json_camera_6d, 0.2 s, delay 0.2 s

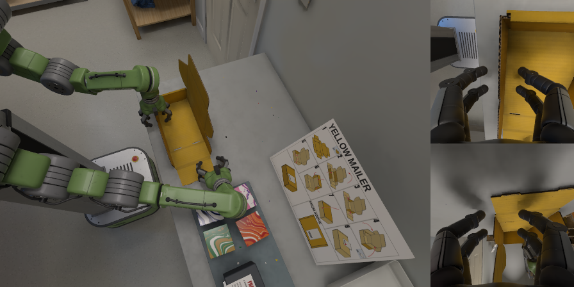R -19 85 874, -27 -36 89, -95 26 -18, 54, tips 19 -35 147, 18 35 146, -18 35 147, -18 -35 147. L -244 -104 932, -9 40 91, 92 -31 23, 50, tips 19 33 146, 18 -33 147, -18 -33 146, -18 33 147. Base. Camera 885, 3 -37 -93
{"right": {"position": [-0.019, 0.085, 0.874], "rotation": [0.164, 0.896, 0.413, -0.950, 0.256, -0.179], "gripper": 0.054, "thumb": [0.019, -0.035, 0.147], "index": [0.018, 0.035, 0.146], "middle": [-0.018, 0.035, 0.147], "ring": [-0.018, -0.035, 0.147]}, "left": {"position": [-0.244, -0.104, 0.932], "rotation": [-0.372, -0.864, 0.338, 0.924, -0.310, 0.226], "gripper": 0.050, "thumb": [0.019, 0.033, 0.146], "index": [0.018, -0.033, 0.147], "middle": [-0.018, -0.033, 0.146], "ring": [-0.018, 0.033, 0.147]}, "base": [0.000, 0.000, 0.000]}

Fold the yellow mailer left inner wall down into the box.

{"right": {"position": [-0.019, 0.085, 0.874], "rotation": [0.157, 0.897, 0.413, -0.952, 0.248, -0.177], "gripper": 0.054, "thumb": [0.019, -0.035, 0.147], "index": [0.018, 0.035, 0.146], "middle": [-0.018, 0.035, 0.147], "ring": [-0.018, -0.035, 0.147]}, "left": {"position": [-0.244, -0.103, 0.938], "rotation": [-0.364, -0.868, 0.338, 0.927, -0.301, 0.224], "gripper": 0.026, "thumb": [0.019, 0.021, 0.146], "index": [0.018, -0.019, 0.147], "middle": [-0.018, -0.020, 0.146], "ring": [-0.018, 0.020, 0.147]}, "base": [0.000, 0.000, 0.000]}
